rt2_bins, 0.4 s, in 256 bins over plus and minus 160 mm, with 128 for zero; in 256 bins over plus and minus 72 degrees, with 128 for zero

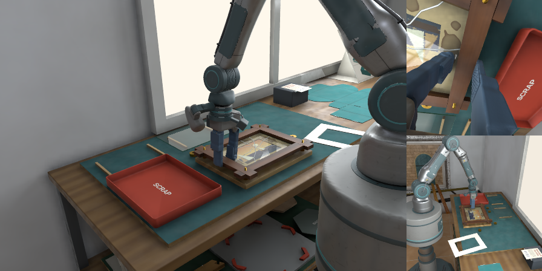R 414 235 58, -2 8 -100, -22 97 8, 36. Base. Camera -416 672 557, 83 -39 -40, -45 -89 -6

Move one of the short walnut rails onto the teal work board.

0 128 127 127 128 128 128 189 128 128 128
